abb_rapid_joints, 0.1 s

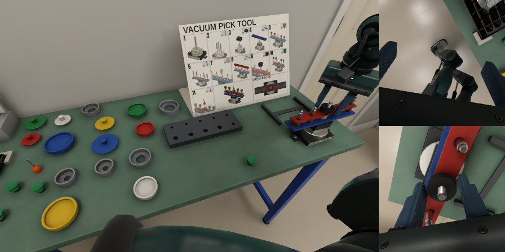R joints 33 87 -26 94 -92 97 60, 377 -533 114, 0 0 -100, 82 57 0, 41. L joints 89 107 -63 119 -77 112 -120, 252 479 217, 1 1 -100, 70 -71 0, 110. Torso joints 403. Base. Head -18 45. Camera 107 -25 453, 67 -22 -71, -31 -95 0
T_ROB_R: MoveAbsJ [33.0,87.2,-26.3,93.6,-92.1,96.7,59.9], vmax, fine, tool0;
T_ROB_R: g_MoveTo 40.9;
T_ROB_L: MoveAbsJ [88.7,106.7,-63.1,119.1,-77.0,111.6,-120.4], vmax, fine, tool0;
T_ROB_L: g_MoveTo 110.0;
Set_torso [402.6];
Set_base [0.0,0.0,0.0];
Set_head [-18.0,45.1];

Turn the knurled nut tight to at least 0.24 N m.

T_ROB_R: MoveAbsJ [32.9,87.2,-26.3,93.6,-92.0,96.7,59.5], vmax, fine, tool0;
Set_head [-17.9,45.1];
